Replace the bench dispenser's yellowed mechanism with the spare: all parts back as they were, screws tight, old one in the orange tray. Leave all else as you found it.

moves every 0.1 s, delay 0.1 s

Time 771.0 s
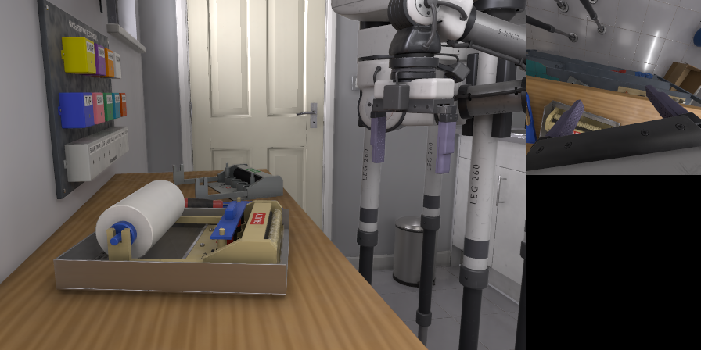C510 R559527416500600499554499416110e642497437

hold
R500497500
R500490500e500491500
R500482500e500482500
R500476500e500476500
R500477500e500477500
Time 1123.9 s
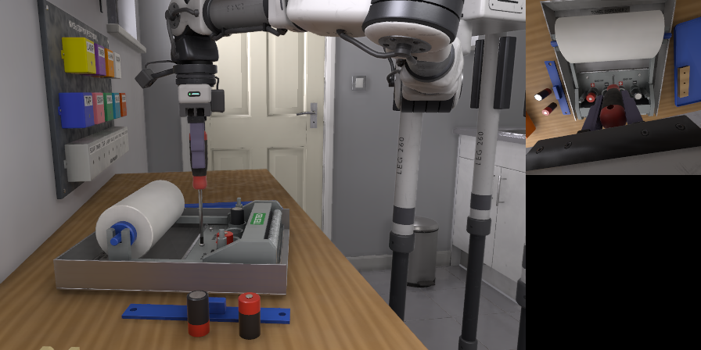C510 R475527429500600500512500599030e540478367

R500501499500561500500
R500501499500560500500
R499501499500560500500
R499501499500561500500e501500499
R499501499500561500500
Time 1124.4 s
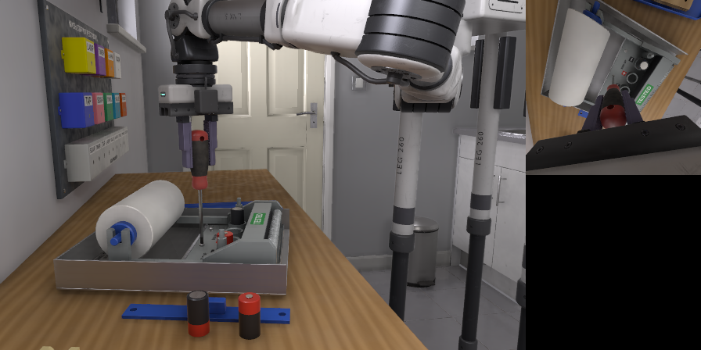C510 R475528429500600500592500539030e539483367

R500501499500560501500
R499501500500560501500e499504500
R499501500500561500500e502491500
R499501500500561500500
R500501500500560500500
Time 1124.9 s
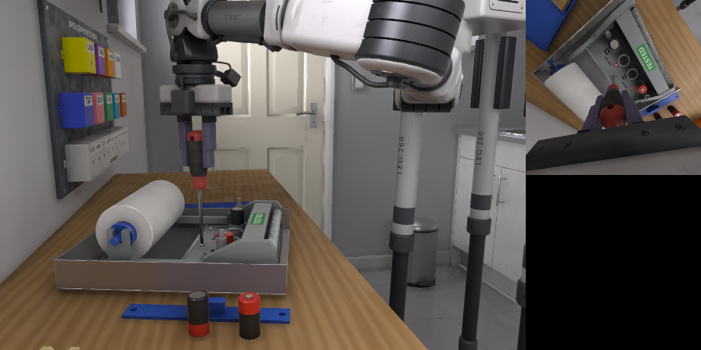C510 R475528429500600500578500438030e539482367

R500501500500560500500e498506500
R500501500500561500500e501495500
R500501501500561501500
R500501501500560500500
R500501500500556500500
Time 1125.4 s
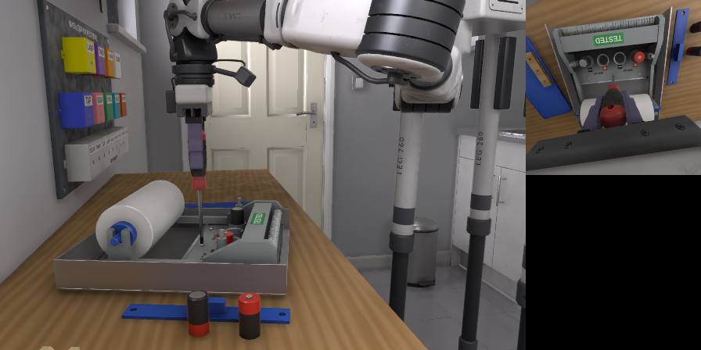C510 R475528429500600500484500401030e539484367

R500501500500537500500
R501501500500516500500
hold
hold
R500495500500486500500
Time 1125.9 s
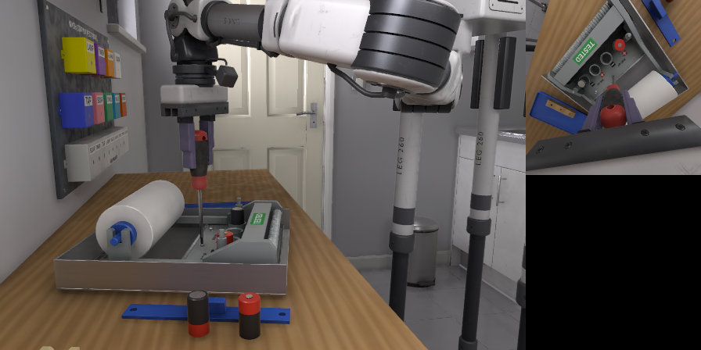C510 R475528429500600500444500417030e538487367

R500490499500470499500
R500491499499455499500
R500496499499446499500
R500500499500441500500
R500500499500440500500
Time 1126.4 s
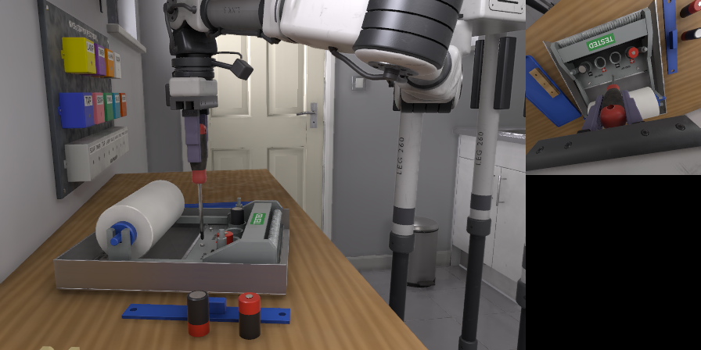C510 R475525429500600499507499400030e540480367

R500500499500440500500
R500500500500440500500
R500501500500440500500
R501501500500440500500
R501500499500440500500
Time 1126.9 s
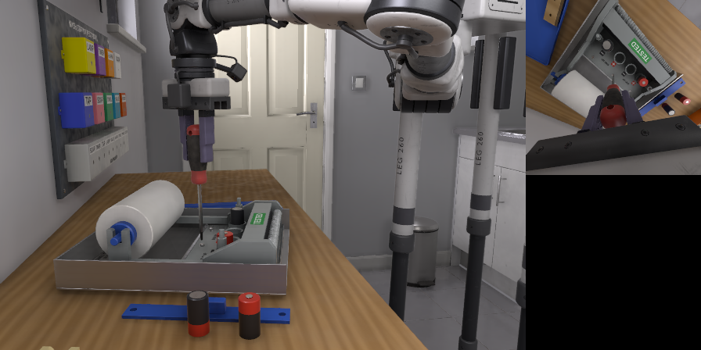C510 R475525429500600500590500457030e542471368

R501500500500440499500
R501500500500440499500
R500500500500440500500e502493502
R500500500500440500500
R500501500500440500500e499504499
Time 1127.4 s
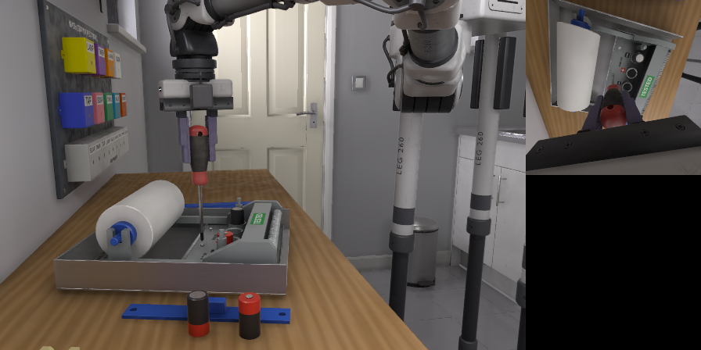C510 R475525429500600500582500557030e544465370

R500500501499440499500e499501499
R501500502500441499500e499499501
R500500501500440500500e500500500
R500500500499440500500
R500500500499440500500e498503500
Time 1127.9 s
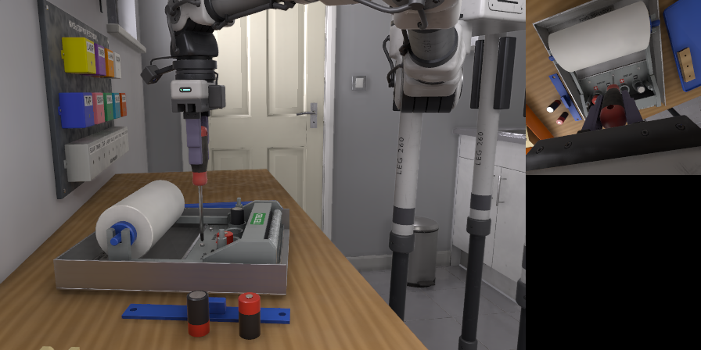C510 R475526429500600500492500600030e544464370

R500500501500440499500
R499501501500440500500e498506499
R499500500500444499500e498503500
R499500501500464500500
R500500500500485500500
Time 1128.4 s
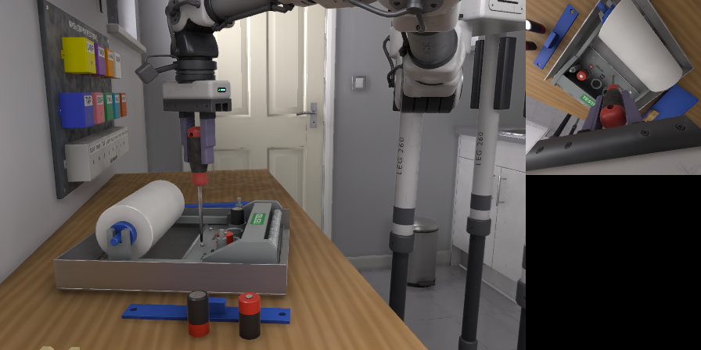C510 R475526429500600500411500546030e543465370

hold
R500500500
R500500500500500500500
R500503500
R500506500500502500500
R500505500500511500500
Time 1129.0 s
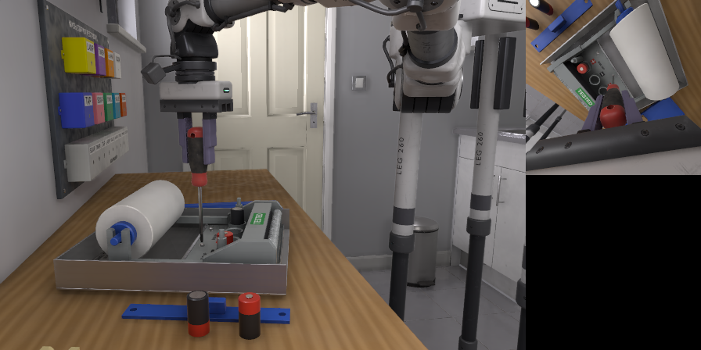C510 R475527429500600500409500541030e543466370

R500502500500524500500
R501501500500541500500
R501501500500553500500
R501501499500560500500
R501501499500561500500e497521495
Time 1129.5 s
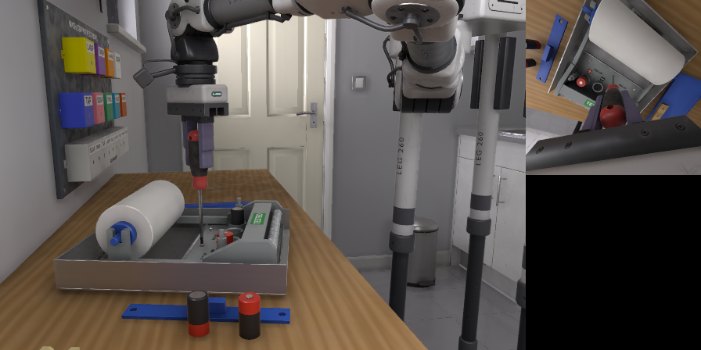C510 R475528429500600500450500586030e542472368

R500501499500561500500
R500501499500561500500
R500501499500562500500
R500501499500562500500
R500501499500561500500
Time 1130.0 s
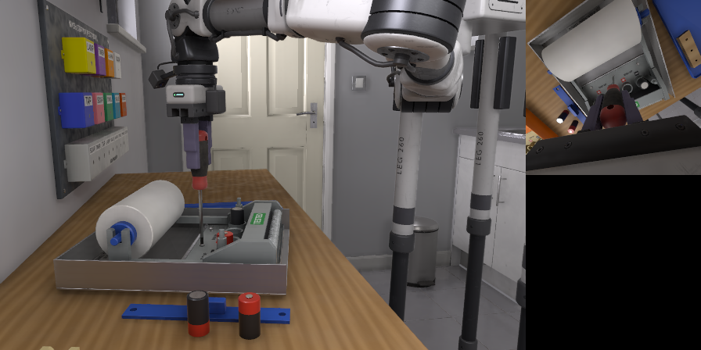C510 R475528429500600500552500585030e540481367

R500501499500561500500
R500501499500561500500e500504499
R500501499500557500500e501496500
R500501499500537500500
hold
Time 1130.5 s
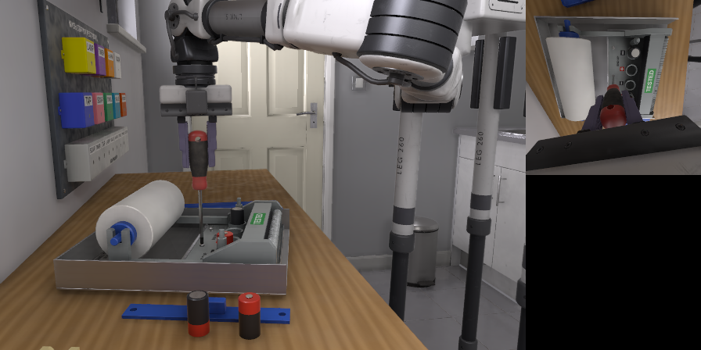C510 R475528429500600501600500500030e540482367

R500501500499503500500
hold
R500501500499504500500
R499501500500524500500
R499501500500547500500
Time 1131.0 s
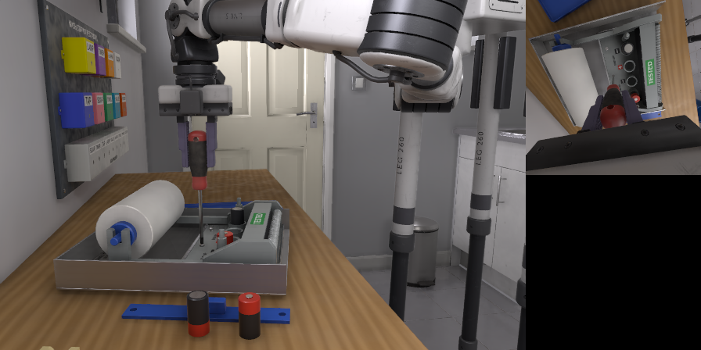C510 R475528429500600500599500489030e539483367

R499501501500561500500e499496501
R500501501500560501500
R500501501500540501500
R500501501500517500500
hold
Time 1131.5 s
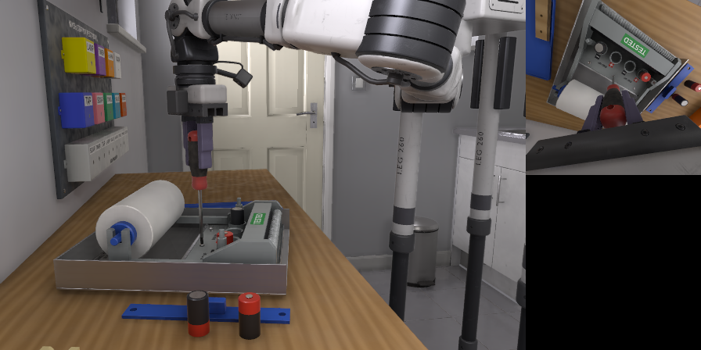C510 R475528429500600500560500420030e539483367

R500501501500502500500
hold
R500501500500504500500
R500501500500514500500
R499501501500525500500
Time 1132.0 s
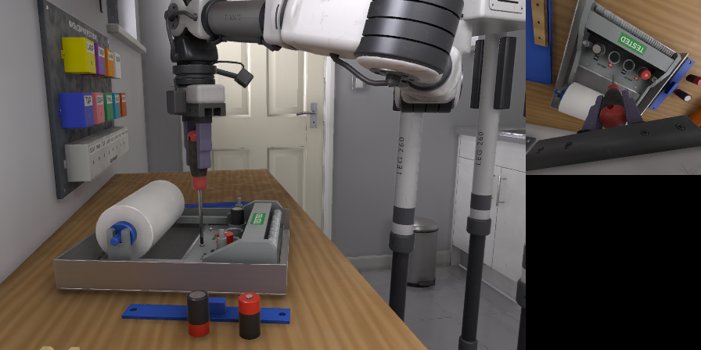C510 R475528429500600500554500416030e539484367

R499501501500532500500
R500501501500532500500
R500501500501522500500
hold
R500501501500504500500
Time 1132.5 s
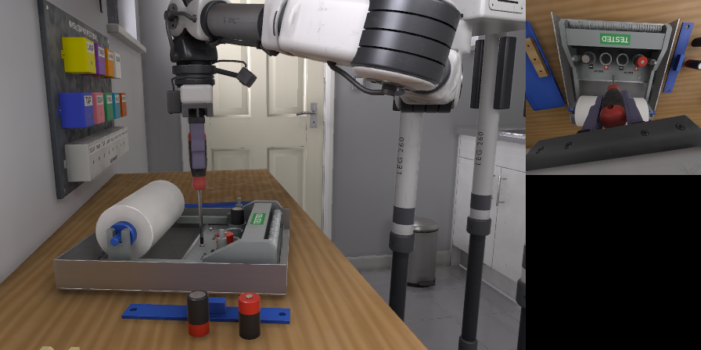C510 R475528429500600500519500402030e538486367

R500501501
R500501501500501500500
R500501500500496500500
R500500500500492500500
R500493500500492500500e503483501
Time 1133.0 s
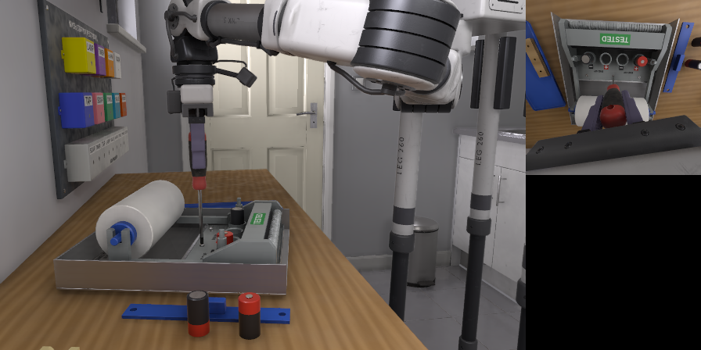C510 R475528429500600500523500403030e538486367

R500487500500492500500e505472502
R500488501500476500500e505471503
R500495502500455500500
R500499503500443500500
R501500505500440500500
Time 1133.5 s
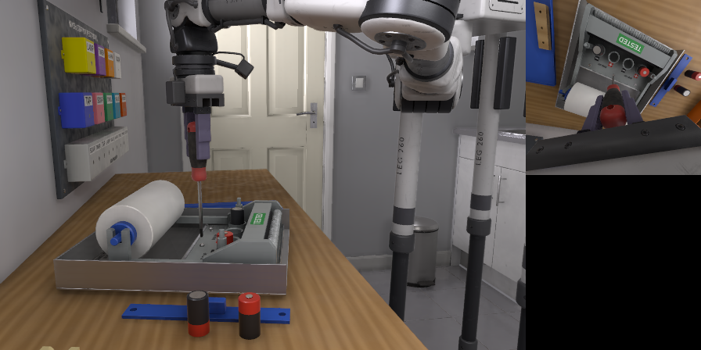C510 R475524430500600500570500429030e540473369

R502500507500440500500e499490503
R502500509500440500500
R501500510501441499500
R501500511500440499500
R502500513500440500500e496485508
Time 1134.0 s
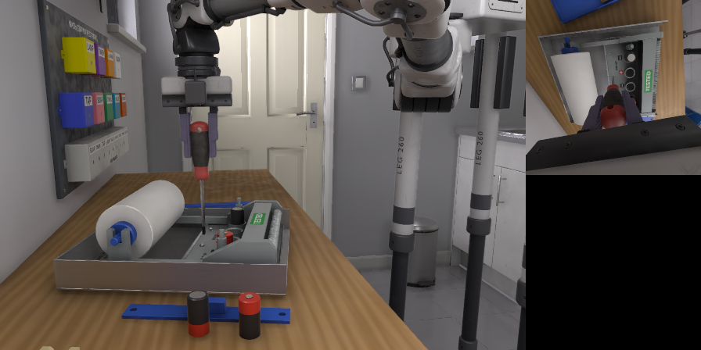C510 R475524434500600500597499526030e540466371

R502500514499440500500e492501504
R502500514500440500500e491502504
R501501514500440500500e491501504
R502500514500440500500e492498505
R501500514500440500500e490503505
